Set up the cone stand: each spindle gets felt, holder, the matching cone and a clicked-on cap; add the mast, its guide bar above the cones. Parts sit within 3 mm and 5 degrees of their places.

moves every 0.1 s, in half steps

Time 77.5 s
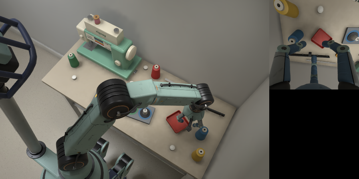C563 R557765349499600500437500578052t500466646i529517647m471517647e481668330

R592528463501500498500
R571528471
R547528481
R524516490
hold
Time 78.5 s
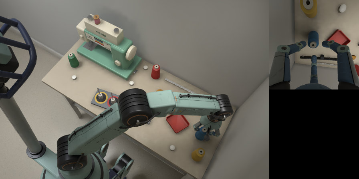C563 R576772341500600500437500578052t500466646i529517647m471517647e495679328

R508530501
R506538500
R502540501
R500538500
R500532500
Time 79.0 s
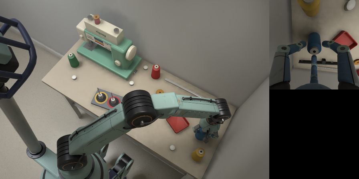C563 R577781341500600500437500578052t500466646i529517647m471517647e498683329

R500520500
hold
R500500500
hold
Rt500505500i495497500m505498500
Rt500510500
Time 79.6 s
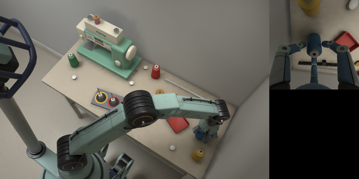C563 R577784341500600500437500578047t500469646i527516647m473516647e499684329

Rt500504500i495497500m505497500
Rt500504500i495497500m504497500
Rt500499500i499500500m504497500
Rt500505499i494497498m505497498
Rt500509497i490494496m509495496
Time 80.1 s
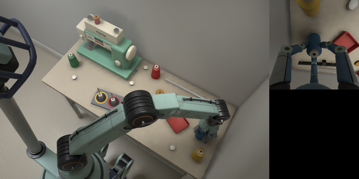C563 R577784341500600500437500578038t500473647i524514647m478513647e499684329

Rt500514495i485491493m514492493
R500496500t500512495m513492494
R495476502i487491494m512493495
R484454506t500511496i488491494m511493495
R458440517
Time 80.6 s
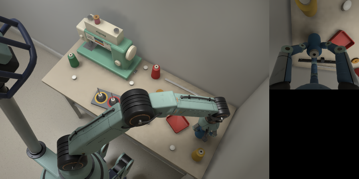C563 R574777342500600500437500578036t500474646i523514646m478513646e496681329

R432436528t500512495i487490493m512492494
R419434533t500513495i485489493m514491493
R415438536t500515494i483488491m516489492
R415444536t500516493i482487490m518489491
R414446535
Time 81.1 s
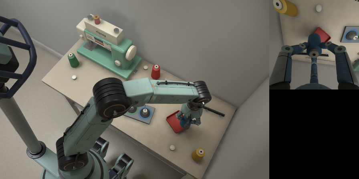C563 R552761351501600500437500578035t500474646i522514646m479512646e476665331

R411446536m517489491
R410448538
R410450538
R408452537
R409456535
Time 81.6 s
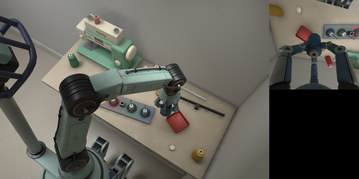C563 R528747362500600500437500578035t500474646i522513646m479512646e455655328

R408462537
R407472541
R409486540t500517493i482486491
R431510530500500500500
R460528518
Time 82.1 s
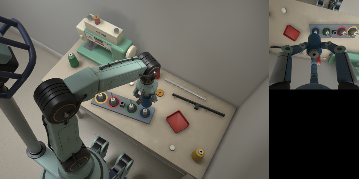C563 R506744371501600500437501578035t500474646i522513646m479512646e440650322

R484522508
hold
R500500500
Rt500516493i483486490m516488491
R500502500
R501516503
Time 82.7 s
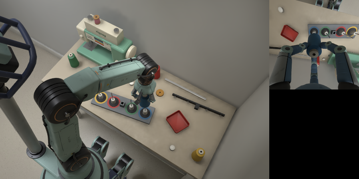C563 R505746371500600500437500578035t500474646i522513646m479512646e440650322

R505532504
R505550504t500518492i483485490m517488491
R502562501
R500566500
R499560502
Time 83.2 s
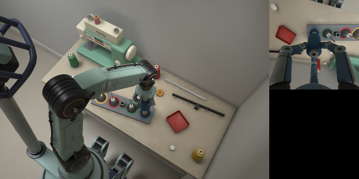C563 R505760372500600500437500578035t500474646i523513646m479512646e446652326

R499554502
R500548500
R500544500
R500542500
R500540500
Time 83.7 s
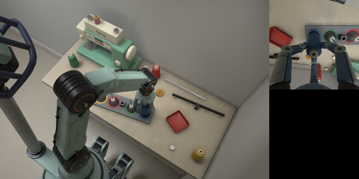C563 R505774372500600500437500578035t500474646i523513646m479512646e452655331

R500536500
R500520500
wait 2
Rt500509497i491492496m508494496
Rt500500499i499500500m501500500
Rt500498500i502501500m498501500
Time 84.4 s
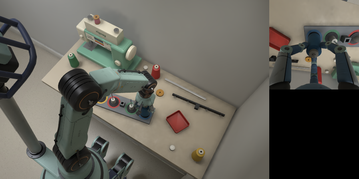C563 R505778372500600500437501578038t500473646i523513646m478513646e454656333

Rt500496500i503502500m497502500
Rt500494500i506503500m494503500
Rt500494500i506503500m493504500
Rt500497500i504502500m495503500
Ri501501500
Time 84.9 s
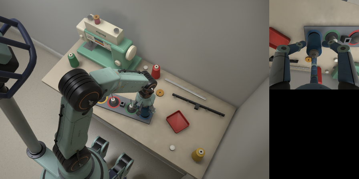C563 R505779372500600500438500578052t500466646i530517646m471517646e454656333

hold
Rm500500501
R500488500
R500466500
R508444492
R519426480
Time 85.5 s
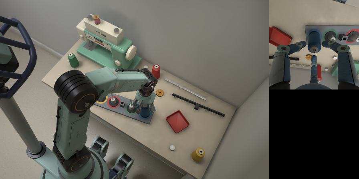C563 R505774372500600500437500578052t500466646i529517646m470517647e451654330

R539430464
R557454448
R570474438499500502500
R576488434
R576496432
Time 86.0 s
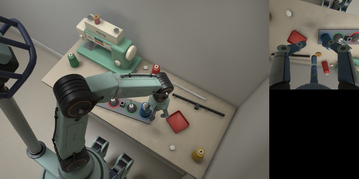C563 R521760357499600500437499578052t500466646i529517646m471517647e452654327

R576502432
R576506432
R576508434
R576512434
R576514434
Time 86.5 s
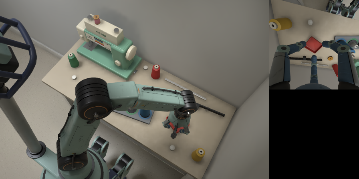C563 R542762339499600500437499578052t500466646i529517646m471517647e466658326

R576516432
R574518433
R573522435
R572526437
R562530446
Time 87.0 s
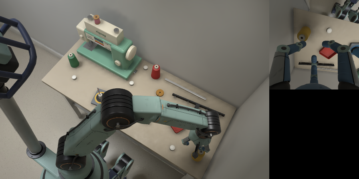C563 R563767320499600500437499578052t500466646i529517646m471517647e484668321

R544530462
R525522478
R509510493
hold
hold
